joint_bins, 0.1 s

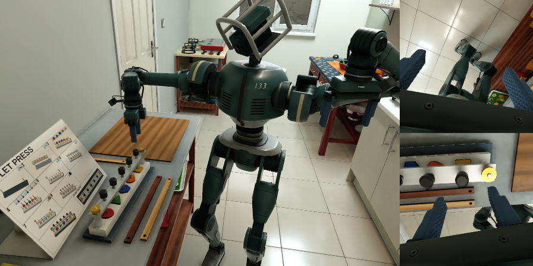R joints 72 80 -60 121 -86 101 106, 356 -354 210, 0 1 -100, -91 -42 0, 59. L joints 157 66 -120 104 -57 115 -111, 336 351 424, 0 0 -100, 50 -86 0, 110. Torso joints 393. Base. Camera 1129 290 740, -80 -38 -47, -44 90 3

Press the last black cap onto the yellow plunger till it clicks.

133 128 133 132 136 135 133 142 128 128 128 128 128 128 128 255 128 128 128 128
